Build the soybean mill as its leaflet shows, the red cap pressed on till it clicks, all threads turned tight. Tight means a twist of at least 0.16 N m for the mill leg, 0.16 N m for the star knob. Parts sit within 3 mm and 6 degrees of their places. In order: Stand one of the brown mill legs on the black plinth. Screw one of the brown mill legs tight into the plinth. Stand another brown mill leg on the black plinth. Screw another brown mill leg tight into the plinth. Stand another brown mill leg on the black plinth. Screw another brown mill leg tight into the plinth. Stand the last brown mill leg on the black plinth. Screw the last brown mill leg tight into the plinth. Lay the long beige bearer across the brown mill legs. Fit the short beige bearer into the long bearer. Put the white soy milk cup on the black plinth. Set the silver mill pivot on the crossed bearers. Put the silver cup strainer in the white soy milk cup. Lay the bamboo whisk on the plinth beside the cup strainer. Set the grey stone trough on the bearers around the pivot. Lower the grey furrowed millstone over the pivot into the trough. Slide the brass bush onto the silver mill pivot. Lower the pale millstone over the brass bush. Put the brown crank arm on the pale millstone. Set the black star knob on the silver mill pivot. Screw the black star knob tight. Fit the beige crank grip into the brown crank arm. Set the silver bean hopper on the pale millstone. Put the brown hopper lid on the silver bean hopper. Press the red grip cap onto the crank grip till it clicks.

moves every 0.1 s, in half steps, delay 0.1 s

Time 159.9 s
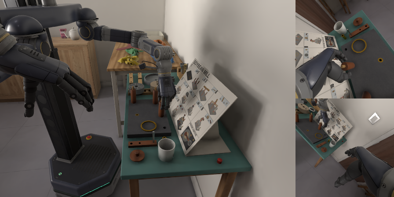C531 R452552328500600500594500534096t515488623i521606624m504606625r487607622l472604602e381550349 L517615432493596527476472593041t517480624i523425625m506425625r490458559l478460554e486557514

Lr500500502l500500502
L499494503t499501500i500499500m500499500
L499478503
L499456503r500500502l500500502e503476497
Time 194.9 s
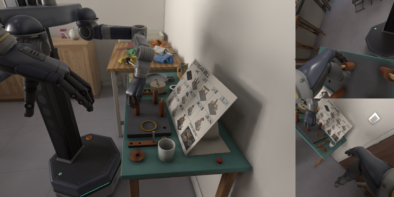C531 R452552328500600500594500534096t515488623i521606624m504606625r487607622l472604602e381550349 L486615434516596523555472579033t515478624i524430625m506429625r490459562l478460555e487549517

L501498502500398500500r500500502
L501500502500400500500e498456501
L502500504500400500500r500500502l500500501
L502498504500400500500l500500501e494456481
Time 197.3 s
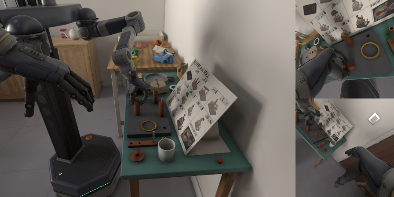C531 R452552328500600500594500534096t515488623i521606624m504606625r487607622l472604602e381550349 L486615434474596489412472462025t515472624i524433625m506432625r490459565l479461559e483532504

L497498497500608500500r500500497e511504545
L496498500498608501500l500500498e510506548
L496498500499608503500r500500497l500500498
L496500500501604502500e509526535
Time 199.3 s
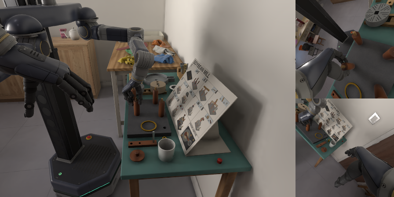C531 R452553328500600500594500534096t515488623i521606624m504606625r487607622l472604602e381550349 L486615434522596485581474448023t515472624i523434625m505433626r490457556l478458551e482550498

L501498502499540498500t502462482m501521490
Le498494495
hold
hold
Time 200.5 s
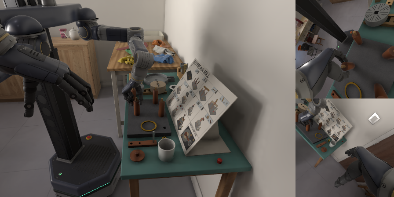C531 R452552328500600500594500534096t515488623i521606624m504606625r487607622l472604602e381550349 L486616433526596490590472465032t513476624i524429625m507428626r490457556l478458551e483550500

L500500500500386500500t500502500r500501501l500500501e515502548
L499498498500386500500t501501500i500502500r500502504l501502503
L500498500500388500500m500501500r500501503l501503504e511490554
L501498502498388501500t502499501r500501506l500501504
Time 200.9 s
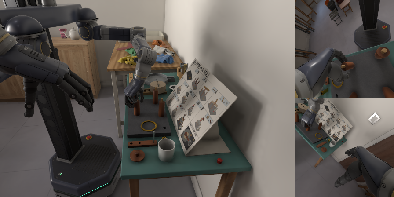C531 R452552328500600500594500534096t515488623i521606624m504606625r487607622l472604602e381550349 L486616434524596514584472546035t513478624i523428625m507428626r490458557l478458552e486551511

L501498502497392499500l500501502e506478543
L501498502500396500500l500500502
L503500501500398500500r500500502e500456515
L503500501500400500500r500500502l501500502
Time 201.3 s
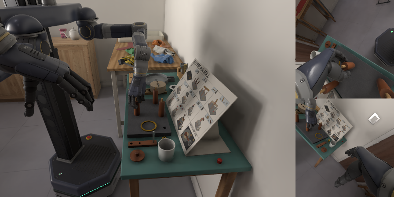C531 R452552328500600500594500534096t515488623i521606624m504606625r487607622l472604602e381550349 L486615434507596527524472593033t515477625i523429625m507429626r490459563l478460556e487546520

L501498502500402500500
L499498503500402500500e495458483
L500498504500400500500r500501501l500500501
L502498504500396500500e492470466
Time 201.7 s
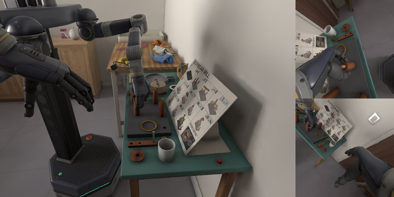C531 R452552328500600500594500534096t515488623i521606624m504606625r487607622l472604602e381550349 L486616434486596525454472584033t515477625i523429625m507429626r490459564l479461558e487536519

L502500504500392500500
L500498504499390498500e489488450
L499500507499388498500e487492447
L501498506500386500500
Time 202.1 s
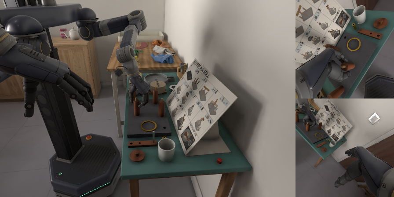C531 R452552328500600500594500534096t515488623i521606624m504606625r487607622l472604602e381550349 L485616434473596507407472525033t515477625i523429625m507429626r490460565l478461559e485531511

L498498505500386500500e486508449
L495500504500388500500l500500501
L495500504500398500500e489516459
L497500503501440502500r500500501
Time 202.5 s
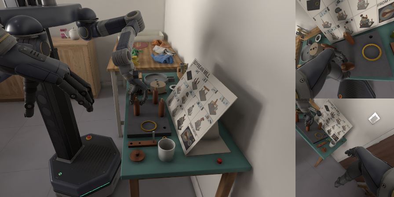C531 R452552328500600500594500534096t515488623i521606624m504606625r487607622l472604602e381550349 L486615434478596484421472445033t515477625i523430625m507429626r490460565l478461559e482533500

hold
L499498503500498500500l501500500
hold
hold
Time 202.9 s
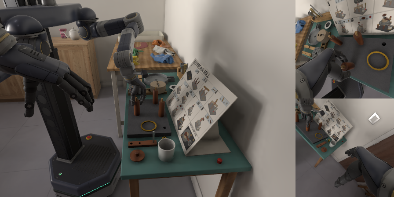C531 R452552328500600500594500534096t515488623i521606624m504606625r487607622l472604602e381550349 L486616434482596479439472426033t515477625i523430625m507429626r490460566l478461559e481534498

L498498501500504500500t500494500i500505500m500506500
L499500503500510500500i500510500
L499500503500526500500t500494500i500505500m500506500
L498498501500548500500t501492498i500504499m500504498
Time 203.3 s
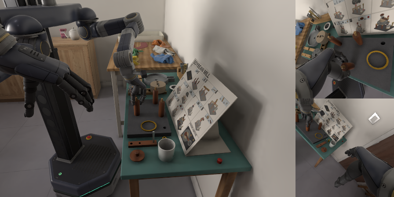C531 R452552328500600500594500534096t515488623i521606624m504606625r487607622l472604602e381550349 L486616434481596480436473428027t515474625i524432626m507432626r490460566l479461559e481534498

L499500498498576501500t502475492i498510496m499511495r500500498l500500498e507488525
L498500496498600501500t504462483i497518493m499518491r500500497
L498498496498610501500t504459480i497521492m499521490l500500497e511490545
L497498499498612501500i498522492r500500497
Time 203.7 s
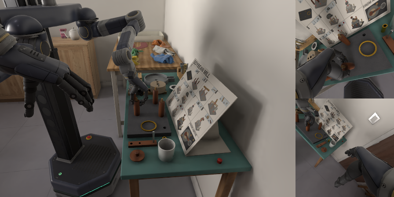C531 R452552328500600500594500534096t515488623i521606624m504606625r487607622l472604602e381550349 L486616434473596495406472482024t516471624i523433625m506432625r490460564l479461558e483532503

L497498499498612501500m499522490r500500497l501499498e512506547
L495498498498610501500l501499498
L496498500498606501500i496520493r500500497l501499498e510518542
L496498502501604502500
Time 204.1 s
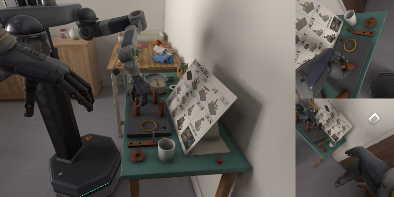C531 R452552328500600500594500534096t515488623i521606624m504606625r487607622l472604602e381550349 L485616434479596517424473559022t516471624i526435625m504432626r490460561l479460555e486532514

L496498502501600502500r500499497l500500498
L496498502501598502500e506542515
L496498502500598500500t503461481r500499498l500500498
L497498503500598500500e502542495
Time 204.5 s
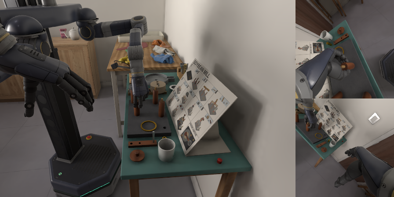C531 R452552328500600500594500534096t515488623i521606624m504606625r487607622l472604602e381550349 L485616434496596527485473595022t516471624i525435625m504432625r490459558l479459553e487539521

L497498503502600499500r499499498l500499498
L497498503502604499500
L497498503503596501500e495526463
L499498503502556499500r500498499
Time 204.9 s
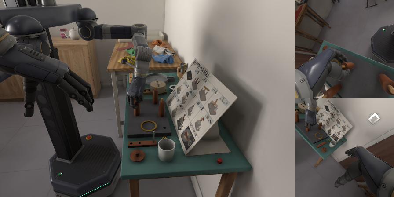C531 R452552328500600500594500534096t515488623i521606624m504606625r487607622l472604602e381550349 L485616434515596522555473579022t516471624i525435625m504432625r490459556l478458551e487549518

L498498501502518499500
hold
hold
L499498503501528497500
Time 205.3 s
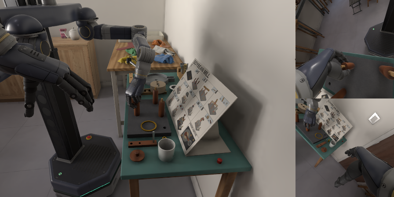C531 R452552328500600500594500534096t515488623i521606624m504606625r487607622l472604602e381550349 L486616434518596519567474570022t516471624i525434625m504433625r490457556l478458551e487550516

L499498503501550497500
L499498503502536499500
L499498503502514499500t499461480i496521492
hold
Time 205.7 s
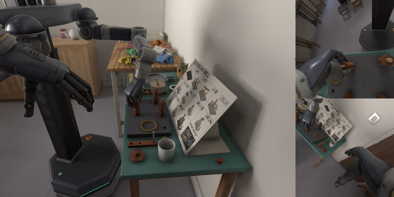C531 R452552328500600500594500534096t515488623i521606624m504606625r487607622l472604602e381550349 L486616434522597514581474552022t519471624i525434625m504434625r490457556l478458551e486552513

hold
L497498503503528497500e497492477
L497498503501550497500t497461481
L499498503502538499500
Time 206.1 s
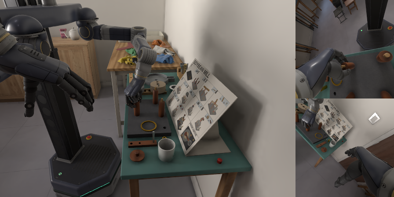C531 R452552328500600500594500534096t515488623i521606624m504606625r487607622l472604602e381550349 L486616434525596511588473540022t519471624i524434625m503434625r490457556l478458551e486551511

L499498503
Lt495461481
hold
Lt496470487i497517494m502517492
Lt497489497i499506499m501506498
Lt500501500i500499500m500499500
L499498503501502497500t500502500i500498500m500498500
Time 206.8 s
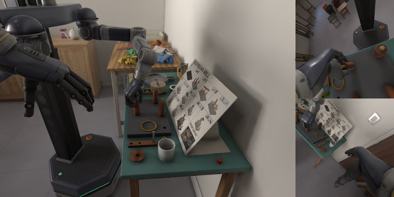C531 R452552328500600500594500534096t515488623i521606624m504606625r487607622l472604602e381550349 L486616434525596508591474531023t519471624i524433625m503434625r490457556l478458551e486552509

Lt500503500i500497500m499496500
Lt499504500i500496500m499495500
Lt497510500i500492500m501492500r500502504l500501504
Lt497507500i500494500m503495500l500501503
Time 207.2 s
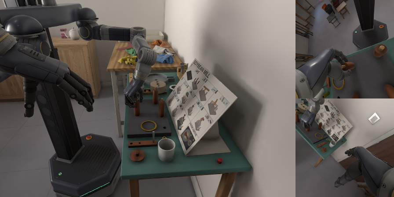C531 R452552328500600500594500534096t515488623i521606624m504606625r487607622l472604602e381550349 L486616434526596509591473530030t520474625i524429625m503430625r490457556l478458551e486551508

L497498503500502500500t497504500i500498500r500502507l501502506
Lt498500500i500502500m502500500r500500504l500500503
Lr500500503l500500503
L499498503t499500500r500500502l500500502
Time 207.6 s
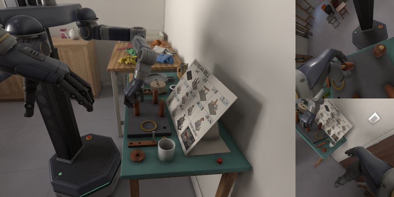C531 R452552328500600500594500534096t515488623i521606624m504606625r487607622l472604602e381550349 L486616434526596508592472529041t516481625i524425625m505425626r490459562l479460556e486551508

Lr500500502
L499496503r500500502
L499478503r500500502l500500501
L499456503
L503434501500496500500r500501501e503464501
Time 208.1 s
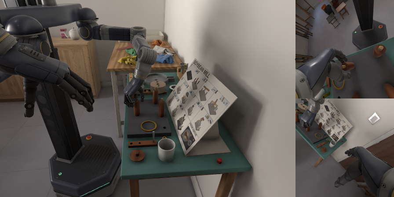C531 R452552328500600500594500534096t515488623i521606624m504606625r487607622l472604602e381550349 L486614434526596509592472529040t515481625i524426625m506425626r490459565l478460558e486550509

L509420500500486500500e500454504
L531428497500458500500l501501501e501464506
L555448496500430500500e501474513
L568472496500418500500e501480517
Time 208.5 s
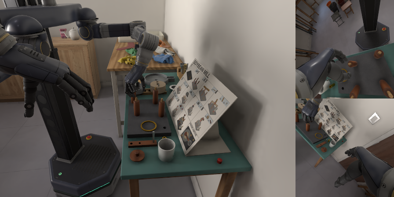C531 R452552328500600500594500534096t515488623i521606624m504606625r487607622l472604602e381550349 L489598433525596512586472543040t515481625i524426625m506425626r490460566l478460559e486542510

L568490496500416500500e501488513
L567498494500418500500e501492506
L566504495499418498500e501496506
L558510498499426498500e501494502
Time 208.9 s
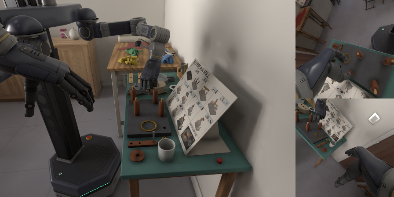C531 R452552328500600500594500534096t515488623i521606624m504606625r487607622l472604602e381550349 L504595432512596525544472585040t515481625i524426625m506425626r490460566l479461560e486539513

L549516498499438498500
L537524499499454498500
L524530500500468500500
L512528501500482500500
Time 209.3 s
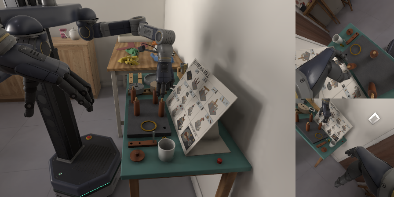C531 R452552328500600500594500534096t515488623i521606624m504606625r487607622l472604602e381550349 L515599431500596528500472596040t515481625i524426625m506425626r490460566l479461560e486539513

L503520501
L499512503499500498500
L499506503
hold
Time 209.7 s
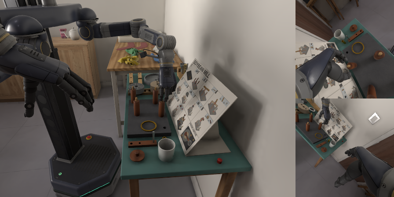C531 R452552328500600500594500534096t515488623i521606624m504606625r487607622l472604602e381550349 L517604431497596528492472596040t515481625i524426625m506425626r490460566l479461560e486541513

hold
L497498503
hold
L499500503
L499510503
L499524503
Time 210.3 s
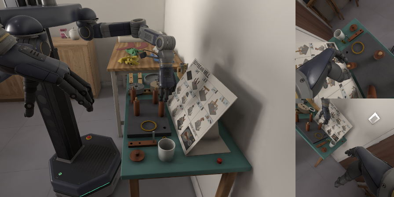C531 R452552328500600500594500534096t515488623i521606624m504606625r487607622l472604602e381550349 L517604431498596528492472596040t515481625i524426625m506425626r490460566l479461560e487541513

L497536503
L496542502e499520494
L499536503e498516490
L499524503e499512494
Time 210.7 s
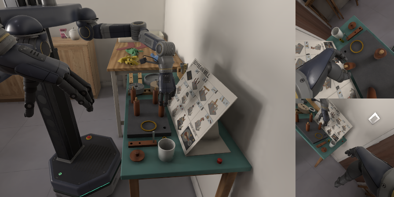C531 R452552328500600500594500534096t515488623i521606624m504606625r487607622l472604602e381550349 L517612431497596528492472596040t515481625i524426625m506425626r490460566l479461560e487545513

L497514503
hold
L499500503
hold
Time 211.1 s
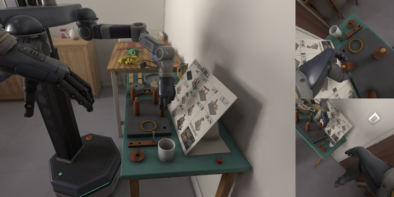C531 R452552328500600500594500534096t515488623i521606624m504606625r487607622l472604602e381550349 L517615432497596528492472596040t515481625i524426625m506425626r490460566l479461560e487547512

hold
Lt500495500i500504500m501505500
L498498501500502500500t500487500i500512500m501512500
Li500512500m500512500
L499498503500502500500t500497499i499502499m500502499
L498500505500502500500t501485495i498505497m499506496r500500498l500500498
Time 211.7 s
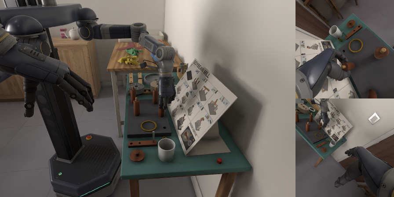C531 R452552328500600500594500534096t515488623i521606624m504606625r487607622l472604602e381550349 L517615431498596528493472596026t515474625i524433626m507432626r490460566l479461560e486547512

L498500505500502500500t503470488i497512495m499513493r500500497
L499498503500502500500t504462482i498519493m499519491l501500497
L499498503500502500500t504464483r500500497l501499497
L499498503500504500500t504463483i498520494m500522491r500500497
